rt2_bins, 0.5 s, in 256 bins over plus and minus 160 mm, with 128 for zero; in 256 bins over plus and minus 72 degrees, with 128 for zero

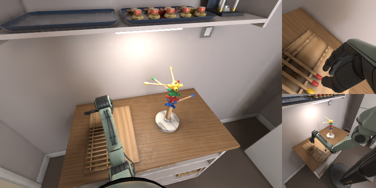R 659 115 113, -13 -2 -99, 99 6 -13, 13, tips 20 40 149, 31 72 150, 8 72 150, -13 48 79. Base. Head -11 43. Camera 112 -16 821, 72 -14 -68, -19 -98 0

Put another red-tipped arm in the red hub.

0 141 177 85 128 130 124 226 128 128 128 128 128 128 128 128 128 128 128 128 128 128 128 128 128
